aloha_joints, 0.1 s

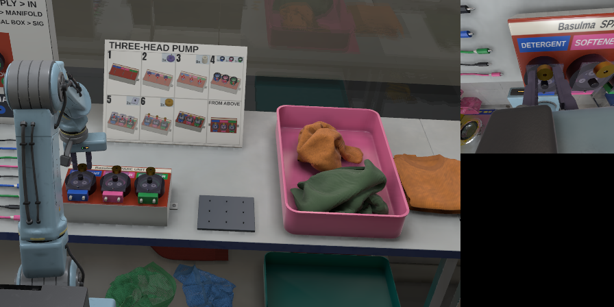R joints -8 19 -5 116 -11 52 -23, 482 26 121, 1 0 -100, 17 -98 0, 23. Torso joints 471. Camera -809 -322 1177, 79 -3 -61, 1 -100 5
[-0.137, 0.324, -0.093, 2.032, -0.196, 0.911, -0.397, 0.32, 0.471]

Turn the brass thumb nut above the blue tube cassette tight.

[-0.219, 0.341, -0.199, 2.012, -0.149, 0.927, 0.021, 0.00, 0.471]
